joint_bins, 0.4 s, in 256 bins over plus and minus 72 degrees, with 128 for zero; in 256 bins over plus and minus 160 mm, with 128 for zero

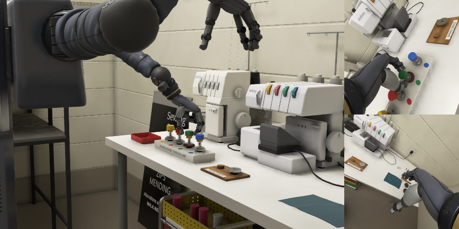R joints 93 91 -53 129 92 -92 39, 380 -362 1138, 0 0 -100, 100 0 0, 96, tips 15 -12 123, 21 106 124, 4 106 125, -13 107 122, -28 104 102. L joints 98 46 -125 102 59 -30 48, 563 179 830, -1 0 -100, -87 50 1, 33, tips 15 -23 124, 23 -71 125, 6 -70 125, -10 -39 64, -21 -39 58. Torso joints 658. Base. Camera -169 -1252 1134, 42 90 -15, 91 -42 1

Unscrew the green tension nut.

128 128 128 128 128 128 128 255 128 128 128 128 128 128 128 128 128 128 128 128 128 128 128 128 127 126 117 196 138 35 86 128 128 128 128 128 128 128 128 128 128 128 129 128 128 129 128 128 128 128
